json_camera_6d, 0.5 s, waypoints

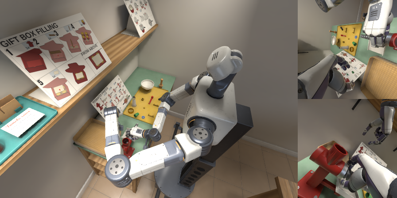R -139 288 1044, -46 48 74, -82 -56 -14, 38, tips 14 20 124, 23 73 125, 6 73 125, -10 43 56, -22 42 51. L -254 129 972, -60 39 70, -60 36 -72, 44, tips 15 -17 124, 23 -76 126, 6 -77 125, -10 -40 66, -21 -39 59. Base. Camera 1891, 6 -70 -72
{"right": {"position": [-0.139, 0.288, 1.044], "rotation": [-0.353, 0.670, -0.653, -0.815, -0.563, -0.136], "gripper": 0.038, "thumb": [0.014, 0.020, 0.124], "index": [0.023, 0.073, 0.125], "middle": [0.006, 0.073, 0.125], "ring": [-0.010, 0.043, 0.056], "little": [-0.022, 0.042, 0.051]}, "left": {"position": [-0.254, 0.129, 0.972], "rotation": [0.526, 0.850, -0.019, -0.602, 0.356, -0.715], "gripper": 0.044, "thumb": [0.015, -0.017, 0.124], "index": [0.023, -0.076, 0.126], "middle": [0.006, -0.077, 0.125], "ring": [-0.010, -0.040, 0.066], "little": [-0.021, -0.039, 0.059]}, "base": [0.000, 0.000, 0.000]}

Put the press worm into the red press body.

{"right": {"position": [-0.135, 0.280, 1.052], "rotation": [-0.353, 0.670, -0.653, -0.815, -0.563, -0.137], "gripper": 0.042, "thumb": [0.014, 0.017, 0.124], "index": [0.023, 0.076, 0.125], "middle": [0.006, 0.076, 0.125], "ring": [-0.010, 0.040, 0.065], "little": [-0.021, 0.040, 0.058]}, "left": {"position": [-0.253, 0.129, 0.971], "rotation": [0.529, 0.848, -0.017, -0.601, 0.360, -0.714], "gripper": 0.045, "thumb": [0.015, -0.017, 0.124], "index": [0.023, -0.077, 0.125], "middle": [0.006, -0.078, 0.125], "ring": [-0.010, -0.040, 0.066], "little": [-0.021, -0.039, 0.059]}, "base": [0.000, 0.000, 0.000]}
